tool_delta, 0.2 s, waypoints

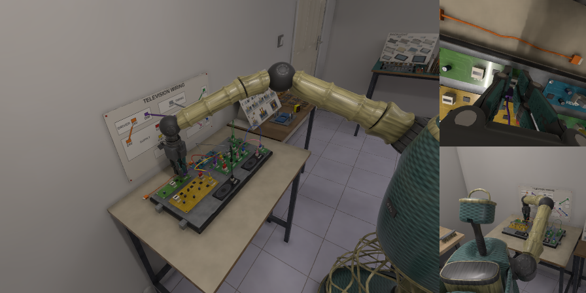R -225 646 789, 1 100 0, 60 0 80, 13. Base. Camera 718, -4 55 83, 100 7 0

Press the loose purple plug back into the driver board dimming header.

R504500500500501500497 B500500500
